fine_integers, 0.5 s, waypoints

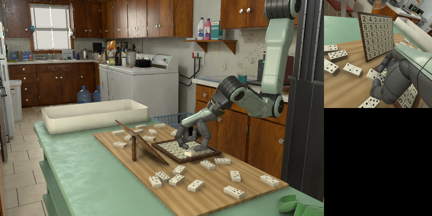R 511 181 65, 10 12 -99, 73 -69 -1, 11, tips 23 35 129, 24 75 131, 8 54 76, -14 52 67. Camera 816 1125 446, -20 -95 -22, -98 21 0
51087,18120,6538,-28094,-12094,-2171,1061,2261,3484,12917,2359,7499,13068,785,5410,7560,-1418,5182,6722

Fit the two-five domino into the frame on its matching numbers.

51416,14456,5936,-30048,-6973,-2269,0,2272,3779,12709,2416,7090,12876,788,5334,7563,-1371,5120,6742
